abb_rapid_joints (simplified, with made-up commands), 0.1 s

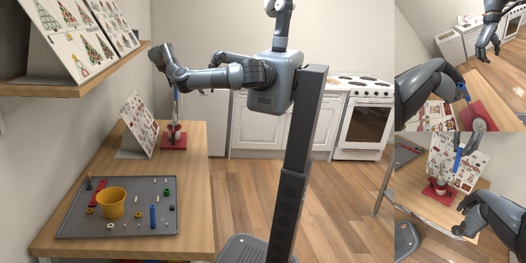R joints 24 72 -20 116 88 -73 13, 515 -256 272, -32 13 -94, 83 51 -21, 40, tips 17 18 124, 26 75 125, 6 75 124, -15 75 121. L joints 73 21 -43 63 92 -77 -12, 633 -77 336, -34 -14 -93, -41 91 1, 11, tips 17 -30 123, 25 -59 125, 6 -57 125, -13 -52 121. Torso joints 838. Base. Camera -258 1271 739, 44 -81 -40, -87 -49 3
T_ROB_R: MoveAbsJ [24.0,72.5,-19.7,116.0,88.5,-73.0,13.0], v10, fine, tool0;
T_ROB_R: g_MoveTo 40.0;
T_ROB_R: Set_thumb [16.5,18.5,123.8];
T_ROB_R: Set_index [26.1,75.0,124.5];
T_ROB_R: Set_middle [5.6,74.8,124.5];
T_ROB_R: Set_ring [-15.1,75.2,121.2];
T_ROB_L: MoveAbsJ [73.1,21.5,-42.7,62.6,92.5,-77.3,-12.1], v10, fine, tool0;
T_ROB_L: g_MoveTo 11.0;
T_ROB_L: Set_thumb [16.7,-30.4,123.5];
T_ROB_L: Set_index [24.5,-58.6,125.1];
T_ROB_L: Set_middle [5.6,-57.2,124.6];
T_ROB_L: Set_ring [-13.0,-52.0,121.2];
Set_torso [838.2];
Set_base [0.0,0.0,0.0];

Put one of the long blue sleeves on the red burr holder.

T_ROB_R: MoveAbsJ [24.0,72.5,-19.7,116.2,88.5,-73.0,13.2], v10, fine, tool0;
T_ROB_R: g_MoveTo 39.9;
T_ROB_R: Set_thumb [16.6,18.2,123.9];
T_ROB_R: Set_index [26.0,75.5,124.7];
T_ROB_R: Set_middle [5.6,74.5,124.2];
T_ROB_R: Set_ring [-15.5,75.5,121.2];
T_ROB_L: MoveAbsJ [72.2,21.0,-42.9,61.6,91.8,-76.1,-13.8], v150, fine, tool0;
T_ROB_L: g_MoveTo 0.0;
T_ROB_L: Set_thumb [19.3,-45.7,119.0];
T_ROB_L: Set_index [23.6,-47.3,121.0];
T_ROB_L: Set_middle [5.6,-52.4,122.5];
T_ROB_L: Set_ring [-13.3,-52.3,121.2];
